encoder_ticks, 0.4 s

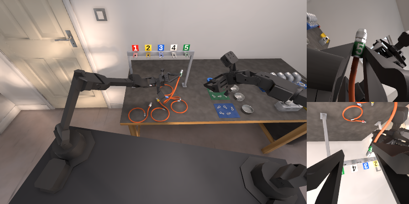R joints 42 -15 112 6 32 -9, 379 -171 1103, 55 56 -62, -73 69 -2, 40. L joints 40 37 84 134 62 83, 464 -33 1065, 15 -95 28, -75 8 66, 14. Camera -130 13 1504, 65 11 -75, 16 -99 0
2522,1878,3320,2119,2409,1944,40,2500,2471,3004,3577,2754,2994,14

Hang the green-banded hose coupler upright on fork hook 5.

2563,1888,3323,2156,2286,1874,40,2566,2516,2980,3693,2853,2586,9
